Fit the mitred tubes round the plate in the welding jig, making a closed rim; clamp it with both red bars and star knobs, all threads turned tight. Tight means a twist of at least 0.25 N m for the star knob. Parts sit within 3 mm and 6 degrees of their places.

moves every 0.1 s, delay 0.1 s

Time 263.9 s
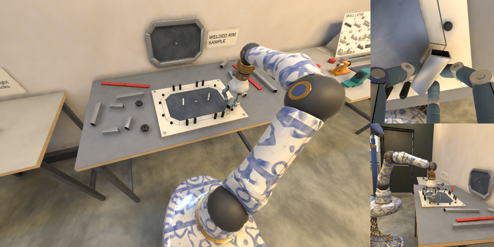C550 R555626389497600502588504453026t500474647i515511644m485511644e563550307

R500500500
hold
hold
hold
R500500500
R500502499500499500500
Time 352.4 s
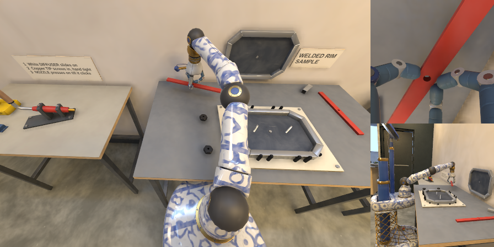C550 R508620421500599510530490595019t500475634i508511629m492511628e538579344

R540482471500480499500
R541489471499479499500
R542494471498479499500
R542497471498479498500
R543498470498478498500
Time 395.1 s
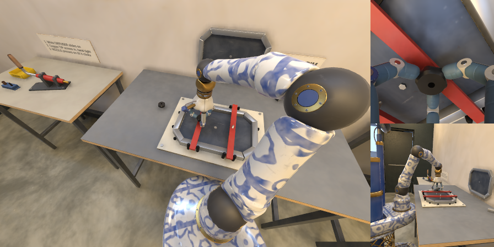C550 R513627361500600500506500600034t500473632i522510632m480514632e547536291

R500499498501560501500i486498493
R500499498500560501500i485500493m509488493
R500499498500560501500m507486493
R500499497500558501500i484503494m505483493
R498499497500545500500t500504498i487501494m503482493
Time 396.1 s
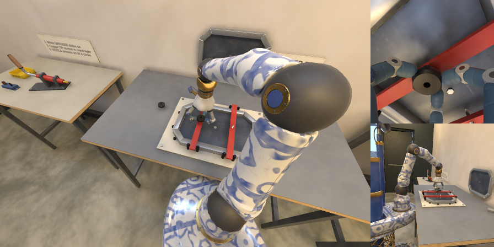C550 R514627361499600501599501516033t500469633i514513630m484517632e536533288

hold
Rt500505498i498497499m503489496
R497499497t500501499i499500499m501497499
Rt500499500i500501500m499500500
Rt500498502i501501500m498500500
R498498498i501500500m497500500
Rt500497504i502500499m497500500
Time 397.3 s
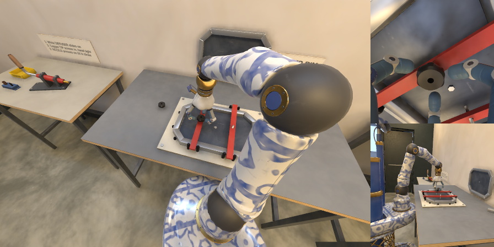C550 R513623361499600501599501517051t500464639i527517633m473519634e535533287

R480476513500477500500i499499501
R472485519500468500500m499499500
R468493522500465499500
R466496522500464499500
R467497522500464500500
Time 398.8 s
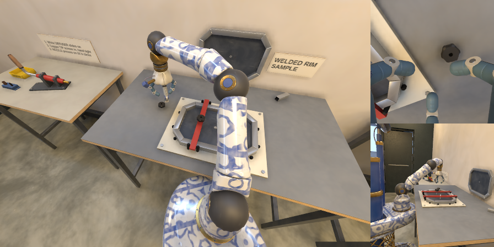C550 R467617391499600499465501594052t500466635i529517635m471517635e526563335

R486533508501484500500
R493526504501492500500
R498516502
hold
R501501500
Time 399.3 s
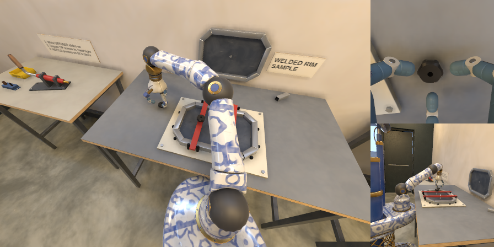C550 R461632395500600499442500581052t500466635i529517635m471517635e521572341

hold
hold
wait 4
R503506502500501500500
R505513504
R504517503500501500500
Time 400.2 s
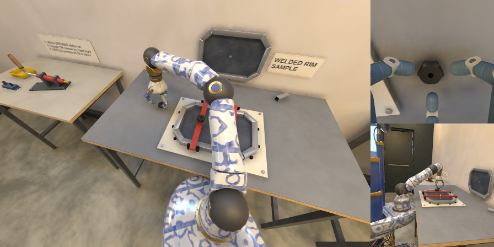C550 R461633396499600500443500582052t500466635i529517635m471517635e522572341

R501516500
R500510500
R500503500
hold
hold
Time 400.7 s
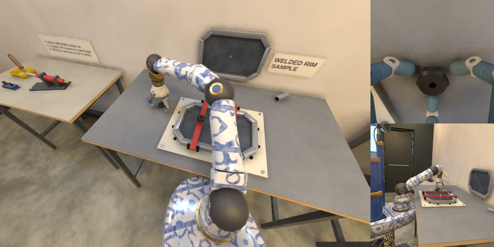C550 R462639396500600500443500582052t500466635i529517635m471517635e523574342

Rt500502498i498499498m503498498
Rt500508498i493496498m507496498
Rt500511498i490494498m510494498
Ri491495499m509495499
Rt500500501i499499499m505497500
Rt500494500i497498497m502499498
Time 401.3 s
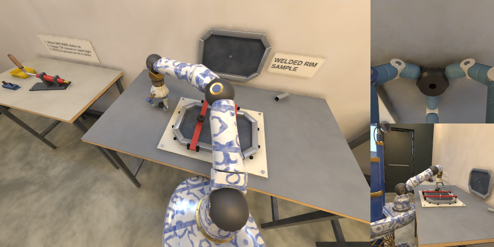C550 R462639396499600500443500582036t500474633i523514634m478513633e523574342

Rt500497499i494496496m504498496
Rt500502498i491495495m506497495
Rt500503499m506497497
Rt500504498m506497498
R500499500
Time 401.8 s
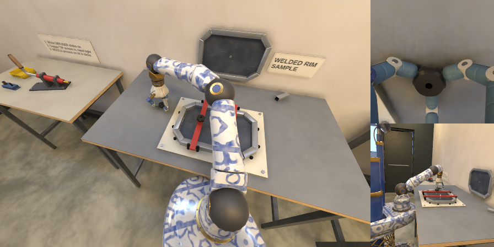C550 R462639396499600500443500582036t500470633i521512632m479511631e523574342

R500493500i494497498
R501484500
R502470499500499500500
R506459497500496500500
R517456490500488500500
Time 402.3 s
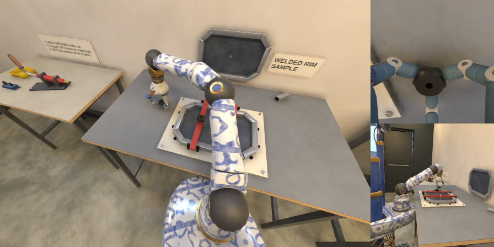C550 R462634396499600500443500582035t500471633i521512632m480511632e523572341

R530458483500480500500
R539469478500473500500
R545480476500469500500e544479477
R548489475499467500500
R549494473499467499500
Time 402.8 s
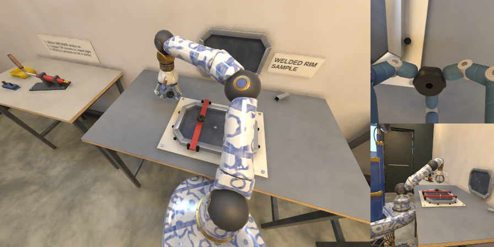C550 R478614388499600501417498555035t500471633i521512632m480511632e538560332

R549498473499467499500
R549500473499466499500i494496496
R548501474499466500500
R548501474499467500500e546511477
R549500474499467499500e545516477
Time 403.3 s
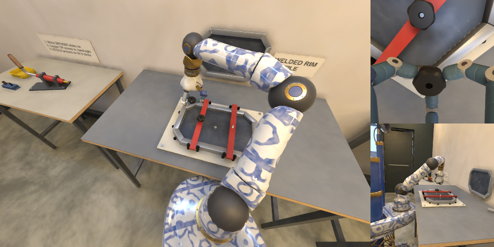C550 R501612375499600501400499503035t500471633i521511632m480511632e563557317

R549501474499467499500
R549502473499466500500
R548503474499466500500
R548505474499466499500e532517466
R547507474499468499500e526511461
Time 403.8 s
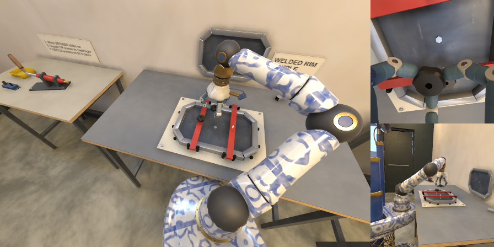C550 R529613360498600501420499440035t500470633i521511632m480511632e586568303

R542511476499471500500e520506459
R534515482499476500500e514503464
R521516489499485499500e509504478
R509514495500494499500e505505491
R502509499
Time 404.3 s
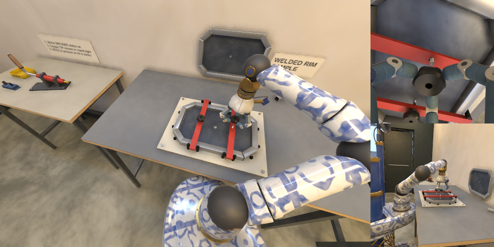C550 R549619350499600500455499411035t500470633i521511632m480511632e596572285

R500503500500500500500
hold
Rm505496497
hold
R499501500
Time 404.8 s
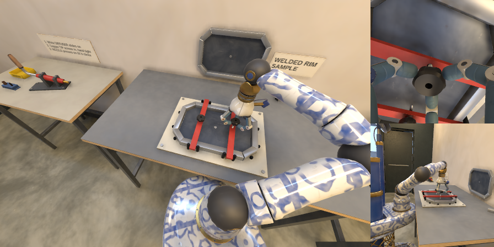C550 R549621349499600500456500410035t500470633i521511632m480511632e597572284

R499503500
R499505500500500499500
R500506500
R500505500
R500505500
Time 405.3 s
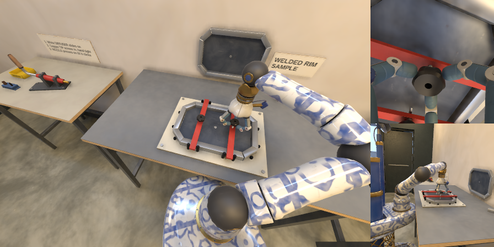C550 R549623349500600500456500410035t500470633i520511631m479510632e597573285

R500505500
R500505500i495496497m506498497
R500505500
R500504500
R500503500
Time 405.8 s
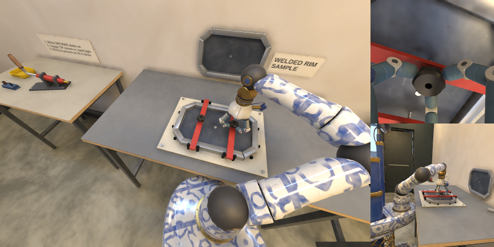C550 R549626349500600500456500410035t500470633i521511631m479510632e597574285

R500500500
hold
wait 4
R501500500500510500500t500504499i493495496m506496497
R500500501500522500500t500505499i492494496
R500500501500537500500i492494495m507495496
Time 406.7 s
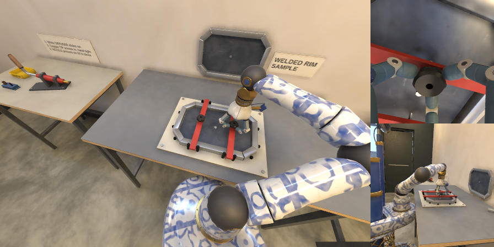C550 R549626349500600500455500411035t500471632i521511632m480511631e597573284

R500500502500551500500t500505498e485475490
R500500502500558500500
R501500502500559501500
R501500502500560500500e476471490
R502500502500560500500
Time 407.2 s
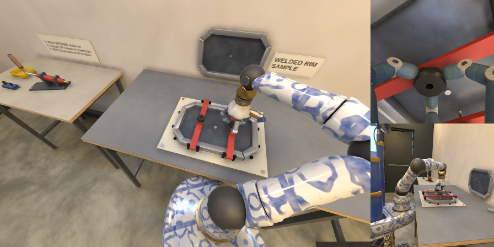C550 R548626350500600500404500471034t500471632i521511632m480511631e588559279

R503500502500560500500
R503500502501560500500e469473493
R503500502501559500500
R504500501501559501500
R504499500500560501500
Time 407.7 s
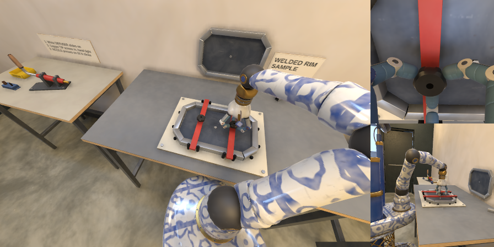C550 R549626351500600500437500578034t500471632i522511632m481511631e572545276

R504499500500559500500i490495495m505494497
R504500500500559500500e461483500
R504499499501559500500e462486501
R504499499501560500500
R503499498501560500500
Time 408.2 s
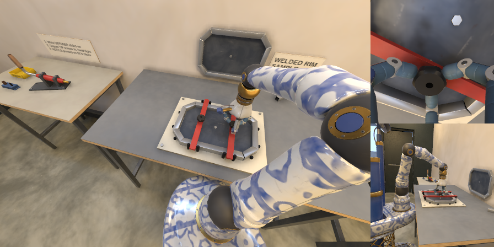C550 R550626351500600500539500592034t500470632i522510632m481510631e552535275

R503499498501559500500
R502499498500559500500
R502499498500559500500
R501499498501559500500
R500499498501559500500
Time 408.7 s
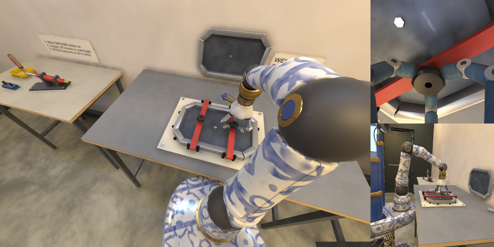C550 R550627350500600500600500508034t500469632i521510632m480509631e536531277

R500499498500556500500
R501499499500535500500
R501499500500513500500
hold
hold
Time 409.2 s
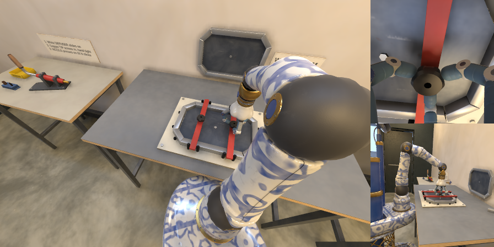C550 R550627349500600500579500439034t500469633i520510632m479508632e533531277

R501499500500503500500
R501499500500507500500i493495495
R501499500500517500500
R501499499501528500500
R500499499501538500500
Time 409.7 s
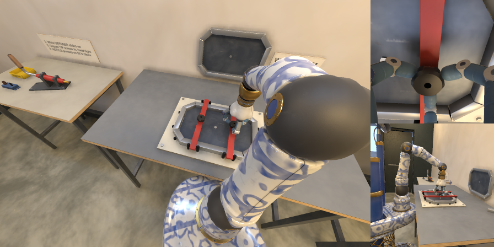C550 R550627349500600500574500432035t500469633i520510632m479508632e533531277

R500499499500543500500
R500499500500546500500
R499499500500543500500
R500499500500527500500i494494495
R501499501500511500500
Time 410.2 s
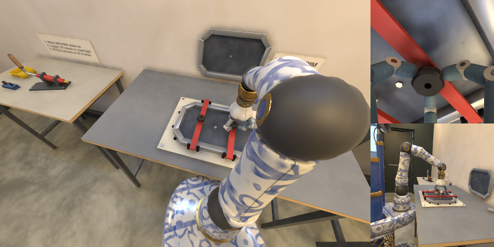C550 R549627349500600500503500400035t500469633i519510632m479509632e530531277

hold
hold
R502499501500498501500t500505498i496495496m506497497
R503499501499495501500t500502500i498498499m502499499e505501501
R503498502499486500500t500499501i501500500m499500500
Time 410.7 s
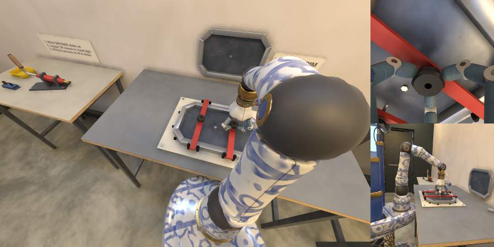C550 R549627349500600500494500400035t500470632i520510632m479509632e530531277

R502498503500474500500i501501500
R500497502500460500500t500498503i502501500m500501500
R499496502500449500500t500497504i502501500m501502499
R499495501500445500500t500495506i507503500m496505499
R499495501500444500500t500491510i515508511m490509509
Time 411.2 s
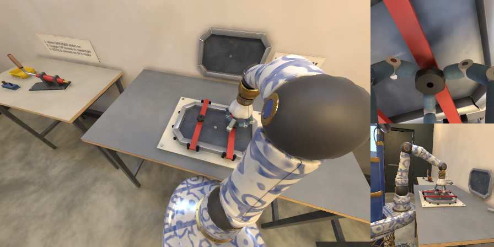C550 R549626350499600500538500407040t500468635i522512632m475510633e532531277

R499495500500444500500t500484509i515509513m483512515
R499495500500445500500t500488506i510507510m488509512
R500495500500445500500t500492503i506504506
R500496500500445500500t500500501
R501497500500445500500t500502500e497499501
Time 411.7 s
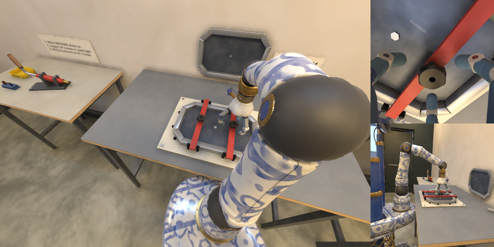C550 R549623350500600500600500494077t500452647i538522645m460523646e530531277

R502499501500444500500t500503499e502500501
R503500503500445500500
R503500505500446500500e523502500
R500500508500445500500e531504501
R495500510500445500500e536506503
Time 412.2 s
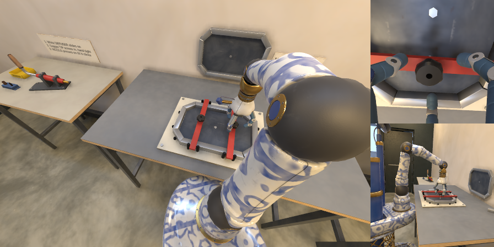C550 R550622351499600500559500581076t500454647i540523647m460523646e534531277

R488500510500445500500e534508503
R480500509500448500500e528508505
R474500510500464500500
R475500514500481500500
R486500519500489500500
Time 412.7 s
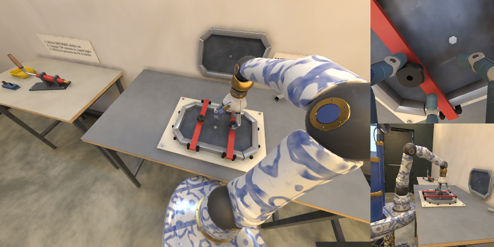C550 R544622356499600500476500597078t500453647i540523647m460523646e550534279

R500500523500491500500
R513500520501491500500
R524500514501490500500t500501500
R527500501500490500500t500496500
R524501490500490500500t500493500
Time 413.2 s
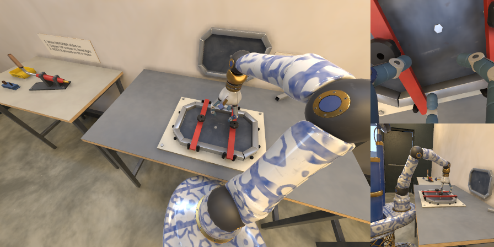C550 R542622366499600500455500589072t500460646i540523647m460523646e558539288

R513501479500491500500t500491501
R500500472500491500500t500491501
R486500472500491500500t500494501
R476500477500492500500t500497500
R471500488500492500500
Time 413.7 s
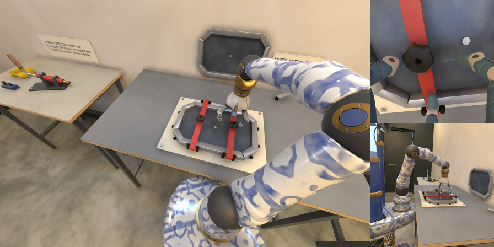C550 R546622357499600500439499579079t500450647i540523647m460523646e558538279

R471500499499491501500t500503500
R479500511499491501500t500505500
R490500520500491500500
R504500523500491500500t500506499
R517500523501490500500t500505499
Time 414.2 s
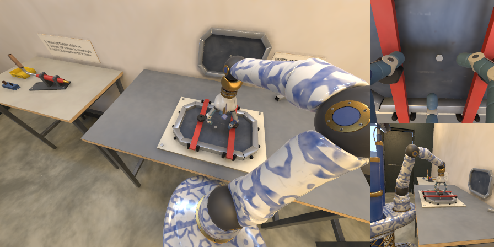C550 R534622357499600499428500569079t500451647i540523647m460523646e556537282

R525500513500489500500
R526501500500490500500t500494501
R521501486500490500500t500492501
R512501474500490500500t500491501
R499500469500491500500t500493501
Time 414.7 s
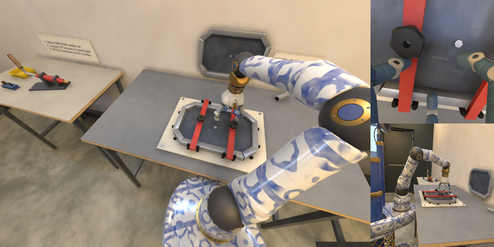C550 R543622361499600500416499555074t500458646i540523647m460523646e563541284

R487500469500492500500
R478500476500492500500
R474500486499491500500t500504500
R476500501499491500500t500505500
R483500515500491501500t500505500
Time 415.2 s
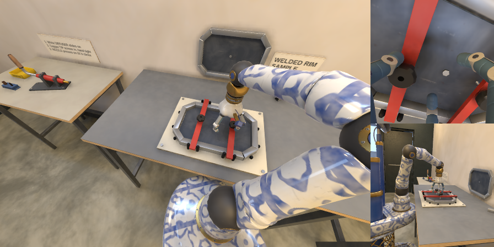C550 R537622349500600500408500539080t500449647i540523647m460523646e562539274

R494500523500491501500
R506500528501489500500t500505500
R517501522500489500500t500497500
R524501510500489500500t500495500
R525501495500490500500t500493500
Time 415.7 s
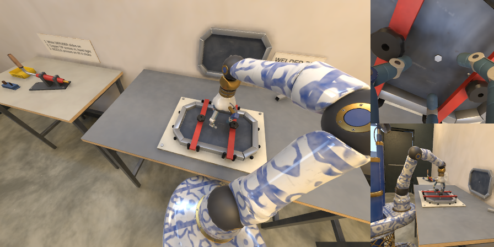C550 R535622358499600500403499524072t500460646i540523647m460523646e563541284

R521501481500491500500t500492501
R511500471500491500500t500494501
R501500466500491500500t500497500
R490500469500491500500
R482501477499491500500t500504500
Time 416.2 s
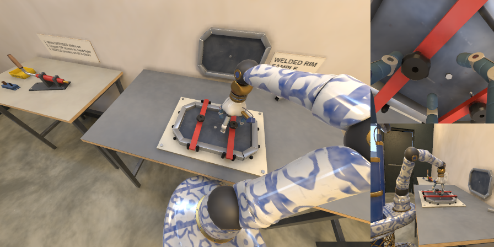C550 R542623349499600500400499505080t500448647i540523647m460523646e569543274

R477501492499491500500t500505500
R478500507500491500500t500505500
R485500519500491501500t500506499
R494500528500490501500
R507500526500489500500
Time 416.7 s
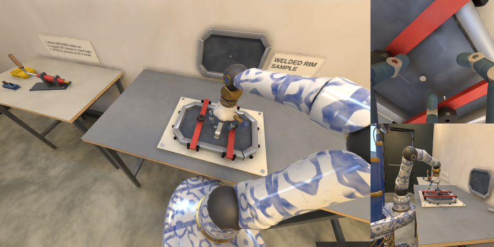C550 R533623347499600500401499490073t500459646i540523647m460523646e568542276

R517500518501489500500t500493501
R524500505501490500500t500492501
R527501492500491500500t500492502
R523501481500491500500t500494501
R518501476499489500500t500497501
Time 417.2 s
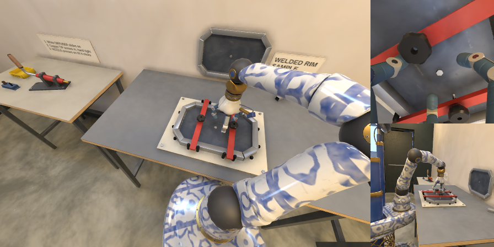C550 R540623352499600500404499471077t500454646i540523647m460523646e573545278

R516500485500479500500
R516500499500467500500t500502500
R512500509500456500500t500503500e529527514
R506500512500452500500t500503499e526528521
R502501508500468499500e515518515
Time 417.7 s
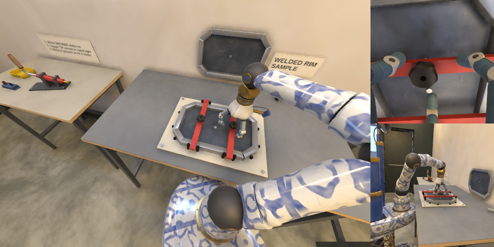C550 R548623347499600500423499436078t500451647i540523647m460523646e584555275

R500500503500488499500e504506506
hold
hold
R501503500500504500500t500503500i497499499m502499500
R501505500500507500500t500508494i492496492m507496494
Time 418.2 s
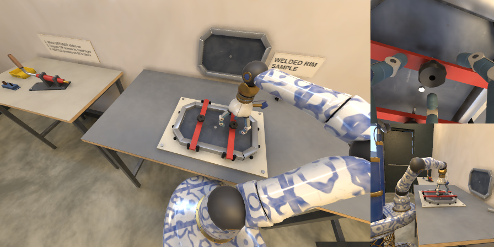C550 R549623350499600500453500412077t500454646i540523647m460523646e588559279

R501505500500510500500t500511490i489494488m510494489
R500504500500511500500t500512487i490494487m511494487
R500504500500512500500t500511491i491495492m510495491
R500504500500511500500i491495496m510495496
R500503500500509500500t500504499i491495499m509495499
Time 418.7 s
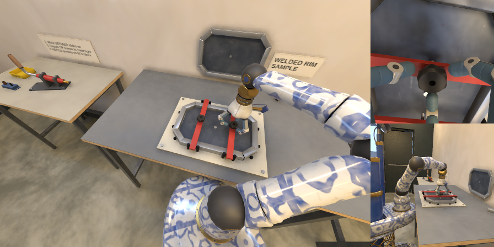C550 R549625350499600500440500420049t500467635i528516634m472516635e586557278

R500502500500506500500t500503500m509495500
R500501500500503500500t500504500i501501500m499500500
R501501501500502500500t500500501i498500499m501499499
Rt500497500i494497497m505497497
R500501500500502500500t500500499i489494495m511493494
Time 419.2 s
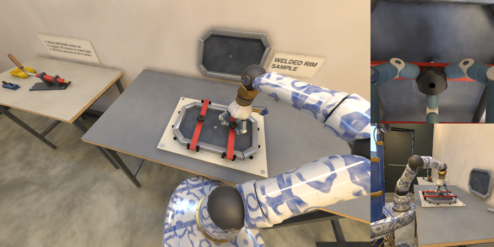C550 R549626350499600500430499428037t500474633i523513633m478513633e585556278

R500500500500505500500t500504498i487493493m513492493
R500500501500510499500t500504498
R501500501500519499500
R501500501500529500500
R501500501501542500500
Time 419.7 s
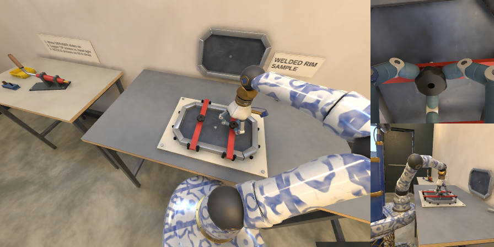C550 R549627350500600500420500440034t500473633i521510632m479512632e583553277

R501499501500551500500
R501499500500554500500e470478495
R502499500500555500500
R502499500500556500500
R502499500500556500500
